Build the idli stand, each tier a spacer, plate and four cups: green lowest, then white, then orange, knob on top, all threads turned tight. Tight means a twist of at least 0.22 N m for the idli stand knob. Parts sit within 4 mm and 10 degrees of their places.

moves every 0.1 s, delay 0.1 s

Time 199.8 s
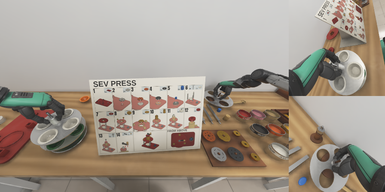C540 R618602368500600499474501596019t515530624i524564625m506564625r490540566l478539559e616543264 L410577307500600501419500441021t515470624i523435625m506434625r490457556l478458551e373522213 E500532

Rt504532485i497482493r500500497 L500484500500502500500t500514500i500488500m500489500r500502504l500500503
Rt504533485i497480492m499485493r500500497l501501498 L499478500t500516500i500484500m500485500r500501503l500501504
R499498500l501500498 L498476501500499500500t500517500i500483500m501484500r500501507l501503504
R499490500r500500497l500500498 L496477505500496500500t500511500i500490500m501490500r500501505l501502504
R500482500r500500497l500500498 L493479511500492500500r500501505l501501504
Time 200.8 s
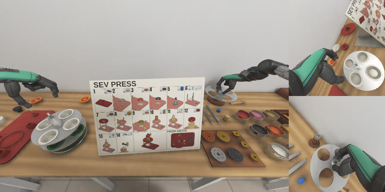C540 R618591369500600499474501596016t514532623i523564625m505563624r490541557l479541552e617539264 L399562321500600500441501419064t515493624i523414625m507413625r490460566l478461559e372525220 E500532

R493464495 L466507533501477500500
R484456489500498500500 L474506524501483500500
R475450484500496500500r500501499 L482505516501488501500
R468447480500496500500 L490503507501494501500
R463448477500496500500e506487487
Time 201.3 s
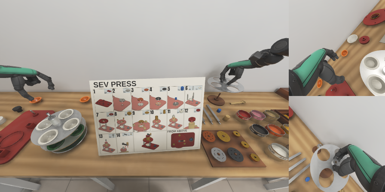C540 R611570364500600498470502595016t514532623i523564625m505563624r490542556l478541551e619534260 L385565334500600501470501404064t515493624i523414625m507413625r490460566l478461559e371532229 E500532

R460451476500496500500e505486488
R458453476499496501500
R457453477499496501500
R456455477499496500500
R457458479499496500500 L500500500
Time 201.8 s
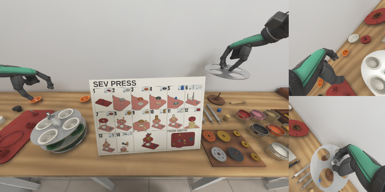C540 R590544352500600499464501593016t514532623i523564625m505563624r490542556l478541551e620527255 L385564334500600502471502404064t515493624i523414625m507413625r490460566l478461559e371532229 E500532

R461462481500496500500
R470471486500497501500
R479480490499498501500
R489489495
hold
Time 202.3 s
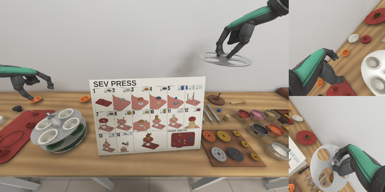C540 R574529344500600498459502591016t514532623i523564625m505563624r490542556l478541551e618522258 L385564334500600502471502404064t515493624i523414625m507413625r490460566l478461559e371532229 E500532

hold
hold
B500502500
B499506500
B498512500
B497519500
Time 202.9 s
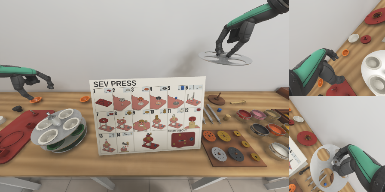C540 R574529344500600498459502591016t514532623i523564625m505563624r490542556l478541551e617522258 L385564334500600502471502404064t515493624i523414625m507413625r490460566l478461559e370532229 E500532

B497525501
B496531501
B495536501
B494541500
B494546500
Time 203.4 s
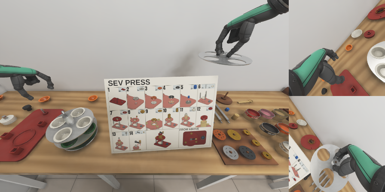C540 R574529344500600498459502591016t514532623i523564625m505563624r490542556l478541551e617522258 L385564334500600502471502404064t515493624i523414625m507413625r490460566l478461559e370532229 E500532

B494550501
B493553501
B493555501
B492557501
B492558501
